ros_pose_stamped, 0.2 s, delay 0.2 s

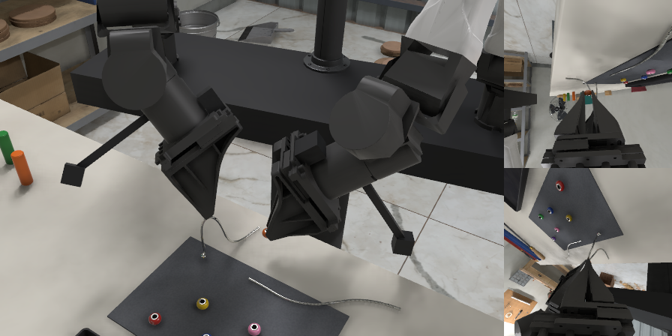R 432 -28 78, 0 61 -79, -78 -49 -38, 0. L 399 51 43, 22 -79 -57, 96 27 0, 13. Camera 816 183 475, -74 -29 -61, -36 93 0
right_pose: {position: {x: 0.4320, y: -0.0279, z: 0.0783}, orientation: {x: -0.852, y: 0.413, z: 0.141, w: 0.290}}
right_gripper: {position: 0.0000}
left_pose: {position: {x: 0.3988, y: 0.0514, z: 0.0429}, orientation: {x: 0.534, y: 0.706, z: -0.280, w: 0.371}}
left_gripper: {position: 0.0128}

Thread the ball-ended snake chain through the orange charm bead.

right_pose: {position: {x: 0.4242, y: -0.0133, z: 0.1087}, orientation: {x: -0.796, y: 0.432, z: 0.145, w: 0.397}}
left_pose: {position: {x: 0.3989, y: 0.0513, z: 0.0429}, orientation: {x: 0.535, y: 0.706, z: -0.280, w: 0.371}}
left_gripper: {position: 0.0113}
